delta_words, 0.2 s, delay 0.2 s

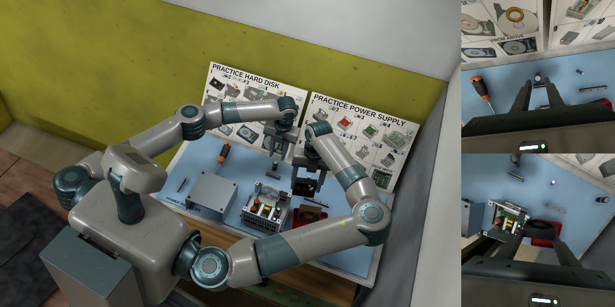R 310 1304 909, 0 100 -9, 99 -1 -15, 77. L 236 1391 1118, 0 100 0, 92 0 -39, 36. Base. Camera 1496, 3 78 63, 100 -4 0

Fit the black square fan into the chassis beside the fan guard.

R left 108 down 2 away 30 cw 13 close 8 L right 0 B500500500
